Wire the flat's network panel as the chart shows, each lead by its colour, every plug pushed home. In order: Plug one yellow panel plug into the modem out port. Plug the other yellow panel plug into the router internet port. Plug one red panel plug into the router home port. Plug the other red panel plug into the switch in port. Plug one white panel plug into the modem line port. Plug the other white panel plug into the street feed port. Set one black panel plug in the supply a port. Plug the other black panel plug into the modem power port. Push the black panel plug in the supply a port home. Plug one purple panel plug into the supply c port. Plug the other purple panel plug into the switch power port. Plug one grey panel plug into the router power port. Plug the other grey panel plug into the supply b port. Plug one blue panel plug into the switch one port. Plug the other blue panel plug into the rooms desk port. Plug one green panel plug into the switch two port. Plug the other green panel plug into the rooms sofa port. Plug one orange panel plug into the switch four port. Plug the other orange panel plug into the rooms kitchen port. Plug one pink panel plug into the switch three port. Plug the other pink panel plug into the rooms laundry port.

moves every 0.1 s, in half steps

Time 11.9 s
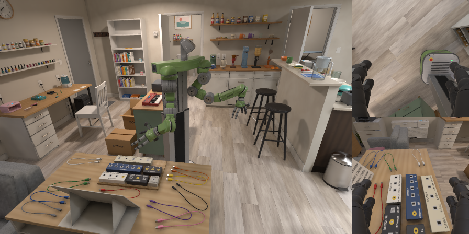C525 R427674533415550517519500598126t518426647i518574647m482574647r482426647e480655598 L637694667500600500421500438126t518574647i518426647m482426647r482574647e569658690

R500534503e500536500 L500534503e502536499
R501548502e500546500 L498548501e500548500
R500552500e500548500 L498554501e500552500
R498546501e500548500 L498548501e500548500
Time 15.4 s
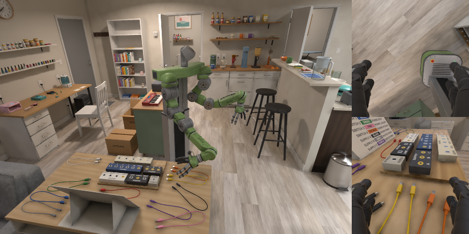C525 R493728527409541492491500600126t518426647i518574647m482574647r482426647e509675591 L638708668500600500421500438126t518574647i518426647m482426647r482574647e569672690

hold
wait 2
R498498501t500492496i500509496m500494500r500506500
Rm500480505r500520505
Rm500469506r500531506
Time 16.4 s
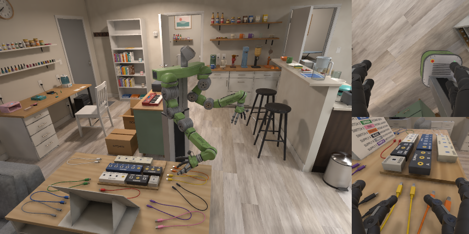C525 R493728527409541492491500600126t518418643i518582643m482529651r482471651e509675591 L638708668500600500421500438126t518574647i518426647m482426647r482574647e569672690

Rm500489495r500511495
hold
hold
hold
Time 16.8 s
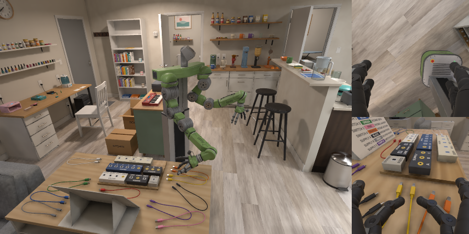C525 R493728527409541492491500600126t518417643i518582643m482518646r482482646e509675591 L638708668500600500421500438126t518574647i518426647m482426647r482574647e569672690

R488506501500504500500
R478514501500510500500e497506485
R467522499500516500500
R462528498502518499500
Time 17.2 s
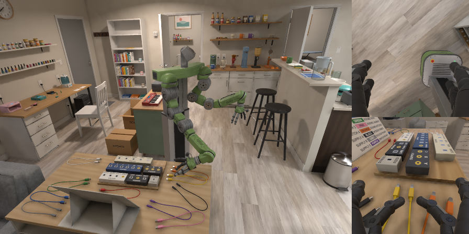C525 R488731527409540499499500600126t518417643i518582643m482518646r482482646e508676588 L638708668500600500421500438126t518574647i518426647m482426647r482574647e569672690

R460530499500518500500
R464534501500516500500
R478532501
R491530501499504498500
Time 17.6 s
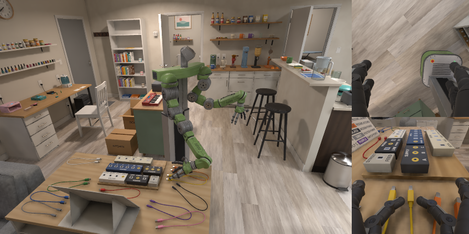C525 R483739526409540508508500600126t518417643i518582643m482518646r482482646e507676582 L637708668500600500421500438126t518574647i518426647m482426647r482574647e569672690

R498524501
R500516500
hold
R500502503
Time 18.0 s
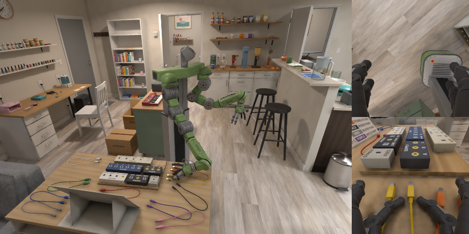C525 R483742526409540508509500600126t518417643i518582643m482518646r482482646e508676579 L638708668500600500421500438126t518574647i518426647m482426647r482574647e569672690

hold
hold
Rm500482497r500518497
hold
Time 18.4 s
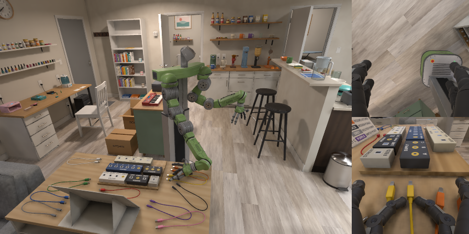C525 R483742527409541508508500600126t518417643i518582643m482510646r482489646e508676580 L638708668500600500421500438126t518574647i518426647m482426647r482574647e569672690

hold
hold
hold
Rt500499500
hold
hold
hold
Rm500482490r500518490
Rm500482489r500519489
hold
hold
Rm500482491r500517491
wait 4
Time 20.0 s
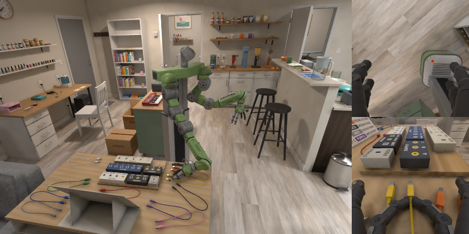C525 R483742526409541508508500600126t518416643i518582643m482509645r482491645e508676580 L638708668500600500421500438126t518574647i518426647m482426647r482574647e569672690

R500474500e492514516
R502448496502498499500e487514529
R504418492504488495500
R508400487507478490500
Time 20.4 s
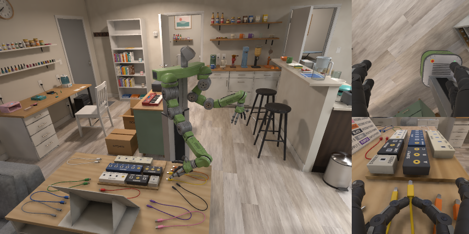C525 R483733525410542505505499600126t518416643i518582643m482509645r482491645e505678585 L638708667500600500421500438126t518574647i518426647m482426647r482574647e569672690

R510390483509470489500
R512388479511468487500
R513390476511470487500
R513392471509472489500
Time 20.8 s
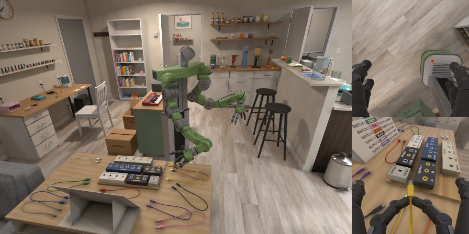C525 R486711521415551490483492598126t518416643i518582643m482509645r482491645e501677594 L637708668500600500421500438126t518574647i518426647m482426647r482574647e569672690

R516396467507474490500
R517396466506476491500
R517396466504478492500
R517396466503480493500
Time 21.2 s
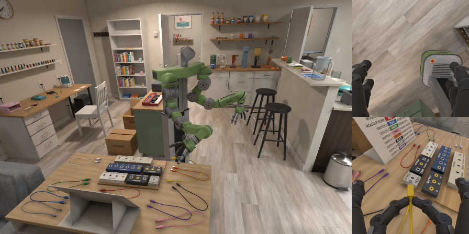C525 R490690513422558478466489593126t518416643i518582643m482509645r482491645e502671593 L638708668500600500421500438126t518574647i518426647m482426647r482574647e569672690

R518396463501482494500
R518398460501484494500
R519402457499488496500
R520402456497490500500
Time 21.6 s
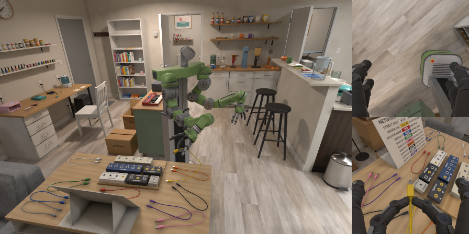C525 R494669504427561470455490589126t518416643i518582643m482509645r482491645e506660586 L638708668500600500421500438126t518574647i518426647m482426647r482574647e569672690

R520402456494494502500
R520402456492496506500
R519402457490500507500
R519404457488504511500
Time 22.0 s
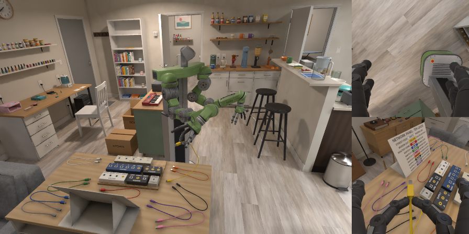C525 R499649495426557466453492588126t518416643i518582643m482509645r482491645e511647577 L638708668500600500421500438126t518574647i518426647m482426647r482574647e569672690

R515404462487508512500
R512410469486510515500
R510416476486512515500
R507422483488512514500
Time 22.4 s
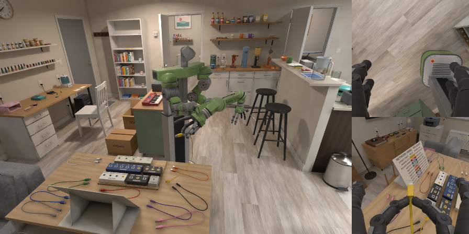C525 R502631488418547467461496592126t518416643i518582643m482509645r482491645e517632569 L638708668500600500421500438126t518574647i518426647m482426647r482574647e569672690

R505430489488510511500
R504436495490508510500
R502444496493504507500
R502448499496502505500
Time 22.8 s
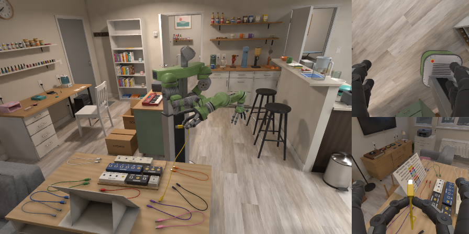C525 R503617485413539470467500594126t518416643i518582643m482509645r482491645e520620566 L638708668500600500421500438126t518574647i518426647m482426647r482574647e569672690

R500458500
R498466501
R497474502e503488493
R497480502e504498492
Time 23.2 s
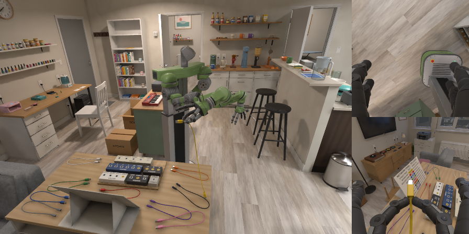C525 R503610485412538470467500595126t518416643i518582643m482509645r482491645e520614566 L638708668500600500421500438126t518574647i518426647m482426647r482574647e569672690

hold
hold
hold
R498498504
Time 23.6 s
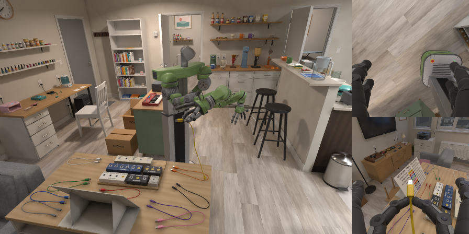C525 R503609485412538470467500594126t518416643i518582643m482509645r482491645e521615565 L638708668500600500421500438126t518574647i518426647m482426647r482574647e569672690

hold
hold
hold
hold
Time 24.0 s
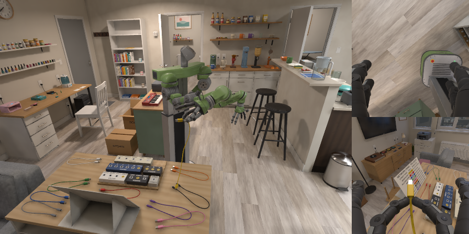C525 R503609485412538470467500594126t518416643i518582643m482509645r482491645e521615565 L638708668500600500421500438126t518574647i518426647m482426647r482574647e569672690

R497516502
R493536505
R485560506499502498500
R474574509494504492500
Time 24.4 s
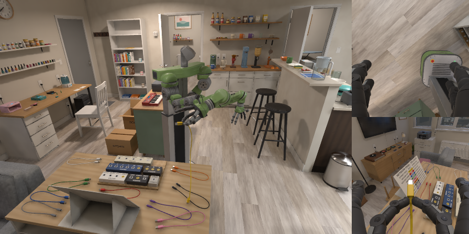C525 R502615485413538470467500595126t518416643i518582643m482509645r482491645e520621566 L638708668500600500421500438126t518574647i518426647m482426647r482574647e569672690

R453582514485512476500
R434582521475520459500
R414578527471526449500
R404574531473528448500
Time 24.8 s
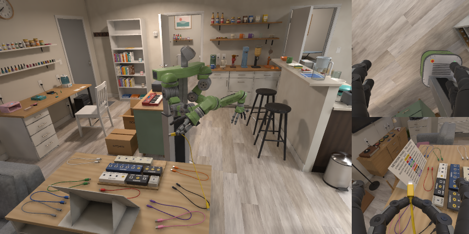C525 R490633489421554473481521596126t518416643i518582643m482509645r482491645e510636567 L638708668500600500421500438126t518574647i518426647m482426647r482574647e569672690

R398568533474530450500e421534520
R397566535478532452500
R398566536479532454500
R398568536480532455500
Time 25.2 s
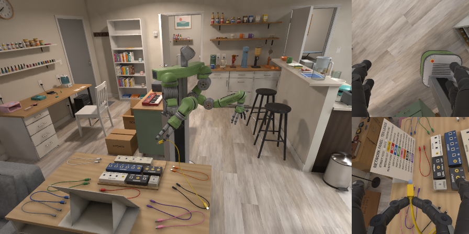C525 R469648495438575477512539591126t518416643i518582643m482509645r482491645e494644573 L637708668500600500421500438126t518574647i518426647m482426647r482574647e569672690

R398568536483534458500
R399568538484536460500
R402570538482536461500
R404574537482538461500
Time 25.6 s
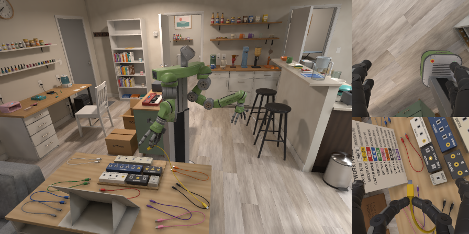C525 R449663502456587479545542579126t518416643i518582643m482509645r482491645e478650580 L637708667500600500421500438126t518574647i518426647m482426647r482574647e569672690

R406578538482540464500e439526546 Le502502499
R411580537482542464500e447532546
R415586539480544465500
R419590538479546464500
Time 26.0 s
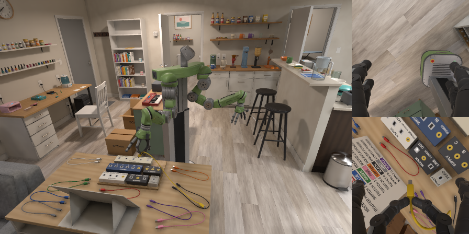C525 R431680510474594477576535555126t518416643i518582643m482509645r482491645e467657589 L637708668500600500421500438126t518574647i518426647m482426647r482574647e569673690

R425594536477548465500
R433596533476550466500
R442596529475550469500
R451594528473550470500
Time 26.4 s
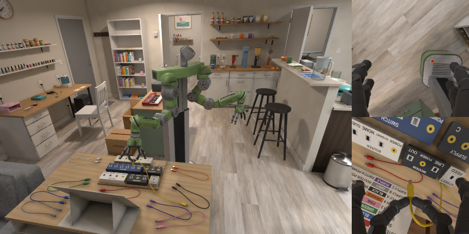C525 R417700515488594468596519520126t518416643i518582643m482509645r482491645e460667599 L637708667500600500421500438126t518574647i518426647m482426647r482574647e569672690

R464586521473548473500
R473576517476542477500
R482564513481530484500
R490556510487520489500
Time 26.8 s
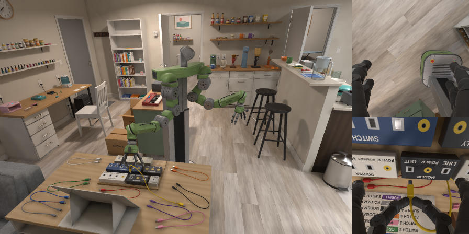C525 R411717518493590456599503489126t518416643i518582643m482509645r482491645e460676607 L637708668500600500421500438126t518574647i518426647m482426647r482574647e569672690

R495544506494510495500
R495534503
R498518501
hold
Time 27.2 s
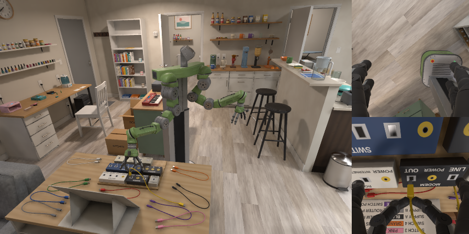C525 R410724519493589454599500485126t518416643i518582643m482509645r482491645e461679608 L637708667500600500421500438126t518574647i518426647m482426647r482574647e569672690

hold
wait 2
R500498503
R501498504
hold
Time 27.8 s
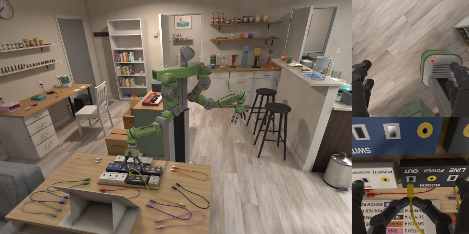C525 R411724519493589454599500485126t518416643i518582643m482509645r482491645e461679608 L637708667500600500421500438126t518574647i518426647m482426647r482574647e569672690

hold
hold
R502500499503500500500
R500502497506500498500
R502504499
